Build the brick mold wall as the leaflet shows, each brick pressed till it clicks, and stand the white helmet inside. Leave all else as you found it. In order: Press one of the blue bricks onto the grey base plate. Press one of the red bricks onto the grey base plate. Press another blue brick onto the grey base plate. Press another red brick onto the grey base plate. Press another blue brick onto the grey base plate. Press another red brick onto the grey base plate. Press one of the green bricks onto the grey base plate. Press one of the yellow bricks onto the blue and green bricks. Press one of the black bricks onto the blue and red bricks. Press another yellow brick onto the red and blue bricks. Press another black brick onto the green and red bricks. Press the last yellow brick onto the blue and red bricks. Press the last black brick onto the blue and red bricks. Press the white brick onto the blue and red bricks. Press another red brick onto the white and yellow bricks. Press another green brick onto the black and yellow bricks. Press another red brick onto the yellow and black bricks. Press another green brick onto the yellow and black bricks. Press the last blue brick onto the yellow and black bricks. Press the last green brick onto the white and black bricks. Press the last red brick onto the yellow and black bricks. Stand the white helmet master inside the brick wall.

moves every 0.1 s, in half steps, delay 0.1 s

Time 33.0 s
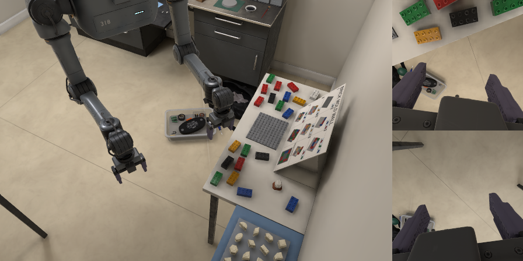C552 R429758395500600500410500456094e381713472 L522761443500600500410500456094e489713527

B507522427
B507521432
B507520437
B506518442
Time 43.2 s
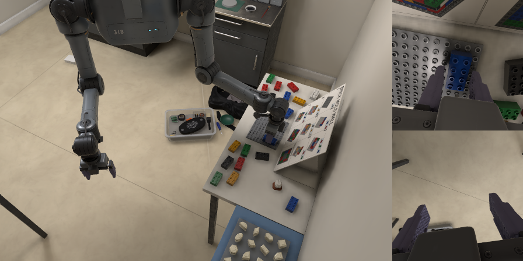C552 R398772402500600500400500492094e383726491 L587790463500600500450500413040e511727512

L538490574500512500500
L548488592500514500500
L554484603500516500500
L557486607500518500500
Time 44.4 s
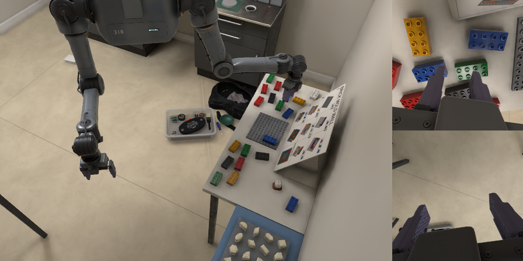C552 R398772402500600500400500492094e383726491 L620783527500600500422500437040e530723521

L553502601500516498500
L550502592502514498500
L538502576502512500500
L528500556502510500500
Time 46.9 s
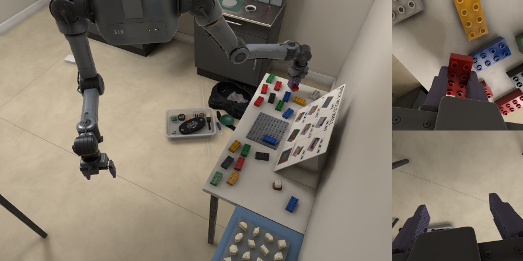C552 R399772402500600500400500492094e382726491 L629786544501600500404501471030e540718530

L448492386498536502500
L448494384498538500500
L445496383500538500500
L447500382500538502500
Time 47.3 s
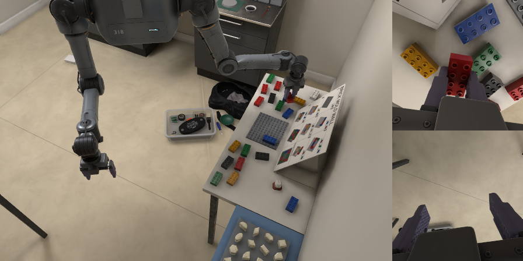C552 R399772402500600500400500492094e382726491 L620785522501600500400501495030e531723522

L448502384498538502500
L450504384498536500500
L448506384500536500500
L451508392500534500500
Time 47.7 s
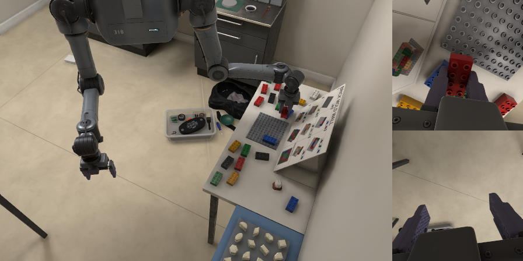C552 R398772402500600500400500492094e382726491 L606785493500600500404500527030e521726514

L456508403498532500500
L466506423498526500500
L474504444498518500500
L488502470500510500500
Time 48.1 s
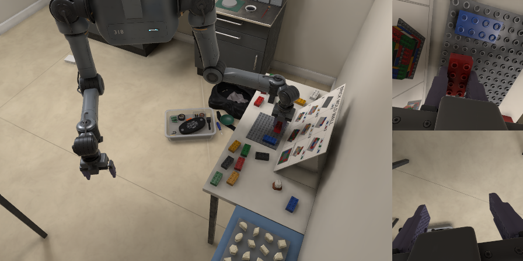C552 R398772402500600500400500492094e382726491 L597786474500600500412500548030e519726511

L496502491
hold
hold
L500508502
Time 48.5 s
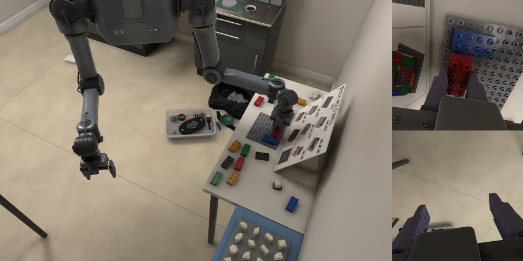C552 R399772402500600500400500492094e383726491 L596787471501600500413500550030e519726511

L503518504
L503526504
L500528500498500500500
L498524498
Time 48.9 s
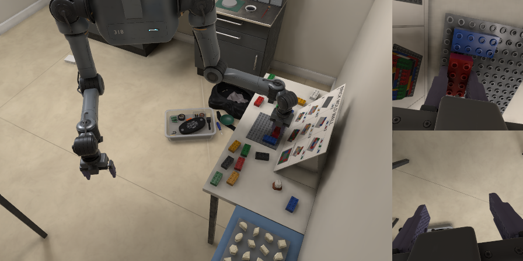C552 R399772402500600500400500492094e383726491 L597791472500600500413500550030e521726514

L498518500
L500510500
hold
hold
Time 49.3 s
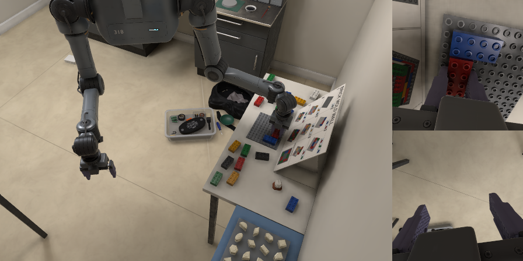C552 R399772402500600500400500492094e383726491 L597793471501600500413501550030e521726515

L500504498
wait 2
L500506498
hold
L498506498
hold
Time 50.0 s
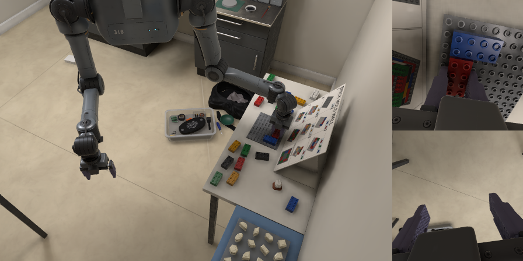C552 R399772402500600500400500492094e383726491 L597793471501600500413501550030e522726514

hold
L498504498
L497502496
L497504496
L500506498
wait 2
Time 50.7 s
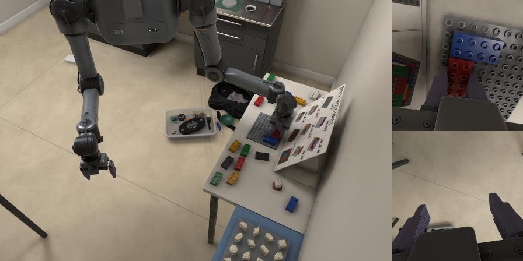C552 R399772402500600500400500492094e383726491 L597794471500600500413500550030e522726514

L496516501
L495524503
L493524506
hold
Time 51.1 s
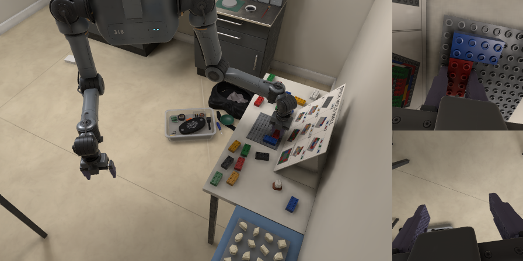C552 R399772402500600500400500492094e383726491 L597794471500600500413500550030e522726515

hold
L496510503
L498502502500500500510
L500500502
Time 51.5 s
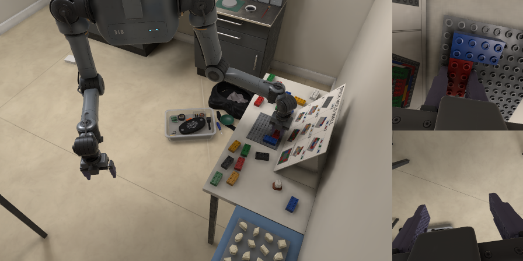C552 R399772402500600500400500492094e383726491 L597794471500600500413500550030e522726515

hold
hold
L500496500
L500478498
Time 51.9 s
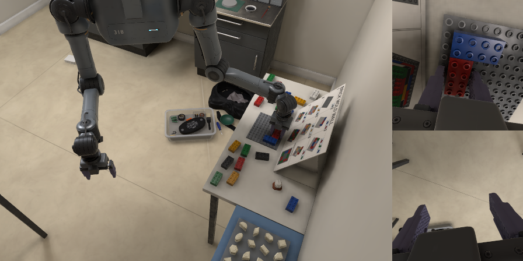C552 R399772402500600500400500492094e383726491 L597794471500600500413500550040e522726514

L502464502
L511468516500504500500
L520478537500510502500
L532480557500516502500
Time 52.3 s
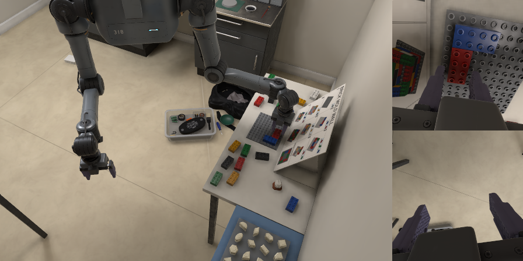C552 R398772402500600500400500492094e383726491 L599788474500600500415500552040e521726512

L541480569500520500500
L547482580502524500500
L550486586502524500500
L548492582500522500500
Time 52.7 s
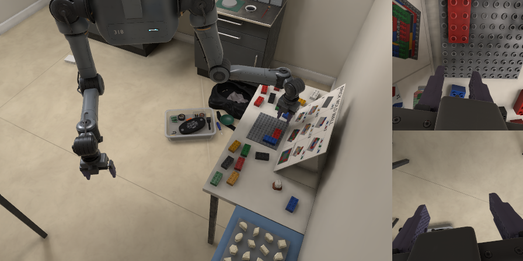C552 R398772402500600500400500492094e383726491 L608784489500600500424500565040e525725512

L542498575500520500500
L534500558500516500500
L527500541500512500500
L513500522
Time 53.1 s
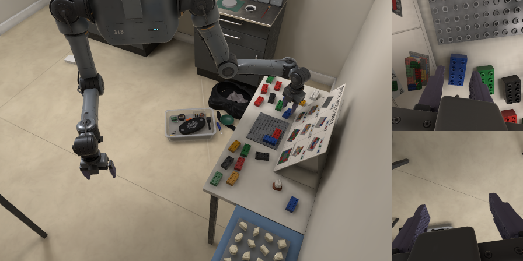C552 R399772402500600500400500492094e383726491 L616783504500600500434500575040e534722517

hold
L500502500
hold
hold
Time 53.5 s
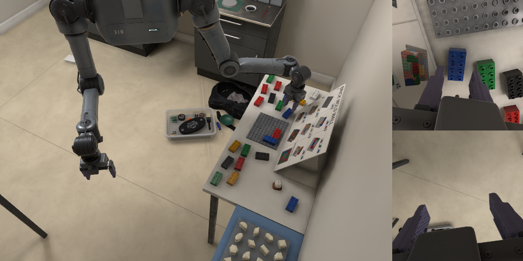C552 R398772402500600500400500492094e383726491 L617784506500600500435500576040e535721519

L500518498500488500500
L499538496500478500500
L500548498500484500500
L500546498500494498500
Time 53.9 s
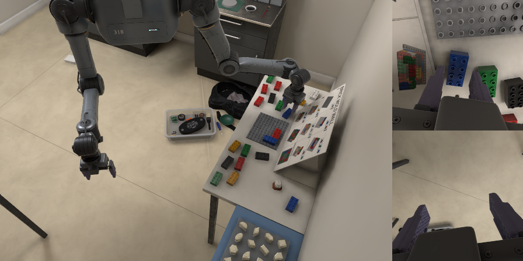C552 R398772402500600500400500492094e383726491 L617790505499600500428500569040e536721523

L500536500
L498522500500500500460
L500510500
hold
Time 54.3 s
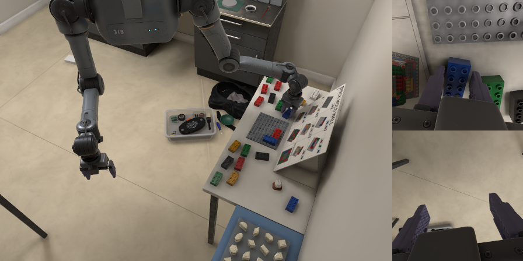C552 R398772402500600500400500492094e383726491 L617796506500600500427500569040e537721525

hold
hold
hold
L500496500
L500470500
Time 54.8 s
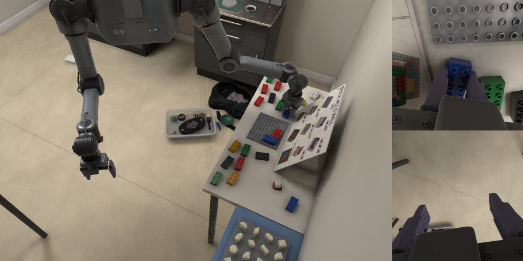C552 R398772402500600500400500492094e383726491 L617796506500600500427500569030e537721525

L499446496500498500500
L487456478500494500500
L470478455500486500500
L452490426500478502500
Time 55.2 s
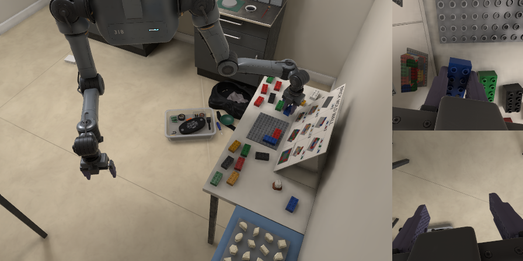C552 R399772402500600500400500492094e383726491 L615787501500600500424501564030e532723519

L444494407500474502500
L452498418500476500500
L466504446500484500500
L483504475500492500500
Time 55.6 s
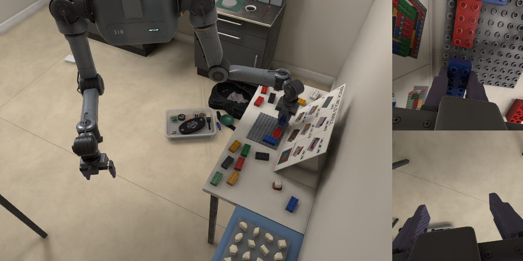C552 R398772402500600500400500492094e382726491 L604787484500600500414500551030e524725513

hold
hold
L502500500
hold
L502508502
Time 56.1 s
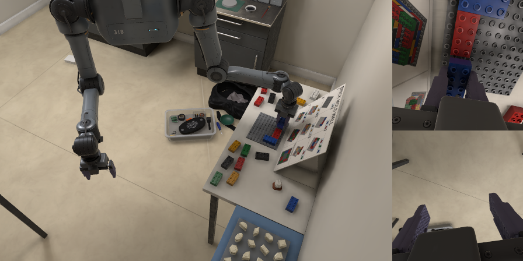C552 R398772402500600500400500492094e383726491 L604787483500600500413500550030e523725513

L503518505
L501526504
L498528500
L498524498
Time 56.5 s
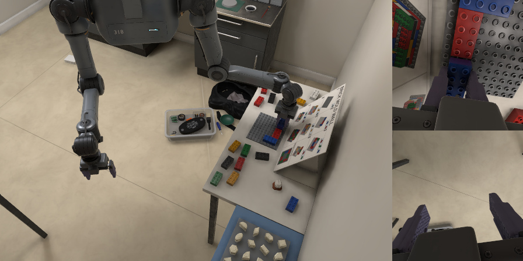C552 R399772402500600500400500492094e383726491 L604791484500600500413500550030e525725516

L500516498
L502508500
L500504502
hold
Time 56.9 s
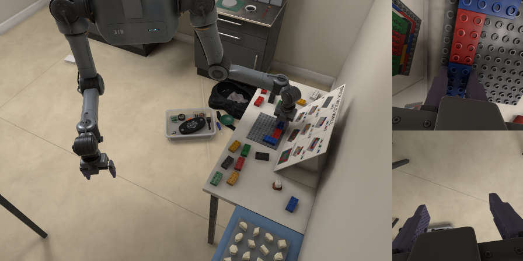C552 R399772402500600500400500492094e383726491 L604794483500600500413500550030e525725517

hold
L496514503
L495524503
L493524504498500500500
hold
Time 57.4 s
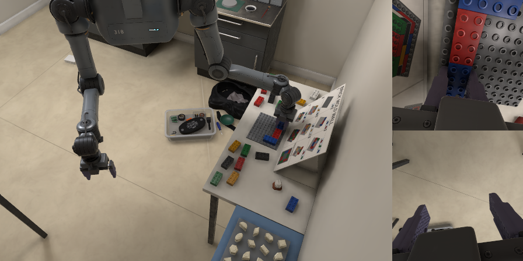C552 R399772402500600500400500492094e383726491 L604794483500600500413500550031e525725518

hold
L496510503
L498502500500500500510
L500500500
hold
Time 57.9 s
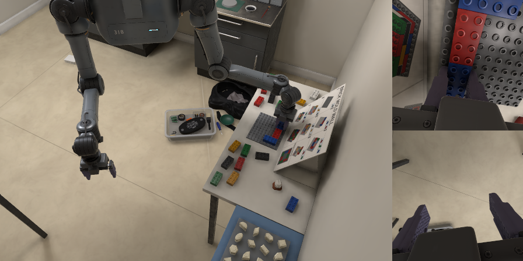C552 R399772402500600500400500492094e383726491 L604794483500600500413500550030e525725517

hold
hold
hold
L500496500
L500478500
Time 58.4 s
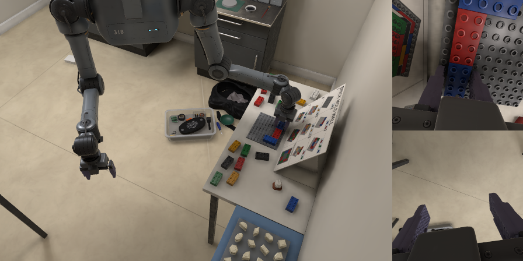C552 R398772402500600500400500492094e383726491 L604794483500600500413500550040e526725517

L499464504
L497470523
L494482548500498502500
L489486574500496502500
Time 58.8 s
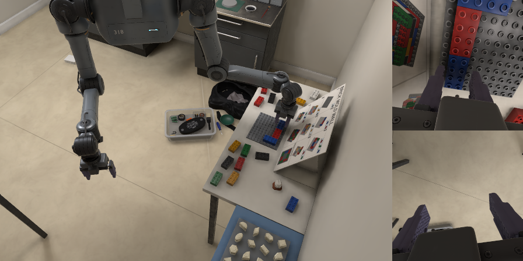C552 R399772402500600500400500492094e383726491 L604789485501600500413501550040e523725515

L488482592500494500500
L486482603502492500500
L486484609502494500500
L486488611500494500500
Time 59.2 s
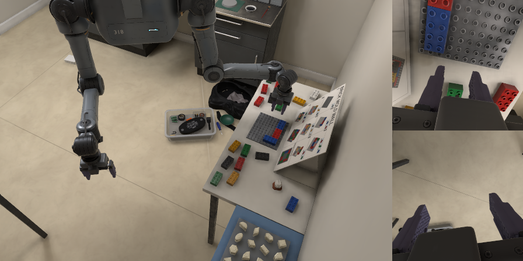C552 R398772402500600500400500492094e383726491 L601785505500600500411500546040e517727515

L484492611500494502500
L484496611500494500500
L486498611502492500500
L485500605502492502500
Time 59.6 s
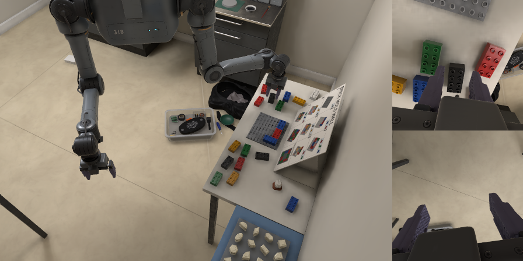C552 R399772402500600500400500492094e383726491 L597783532500600499409501541040e516727515

L487502595
L491504575500496500500
L493502557
L496502529
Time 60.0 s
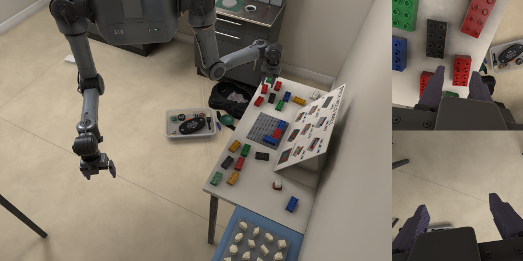C552 R399772402500600500400500492094e383726491 L595783550500600499408500538040e518727519

L500500508
L500498500502498500500
hold
L500500500500500500500
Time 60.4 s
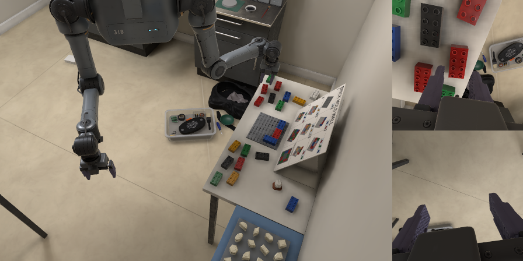C552 R399772402500600500400500492094e383726491 L595783554500600500407500537040e518727521

hold
L502506498
L502538500500492500500
L500566502500486500500
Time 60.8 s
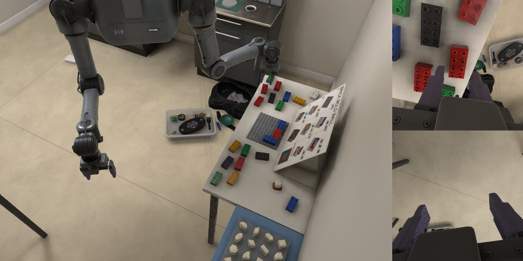C552 R399772402500600500400500492094e383726491 L595785553500600500407500536040e517727524

L495560503500488500500
L498538500500494500460
L500518498
hold
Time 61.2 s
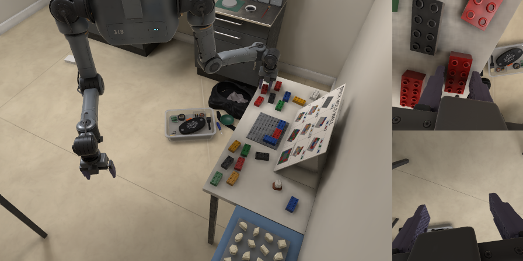C552 R398772402500600500400500492094e383726491 L595795554499600500405499530040e514726531

hold
L500500500
hold
L500496500
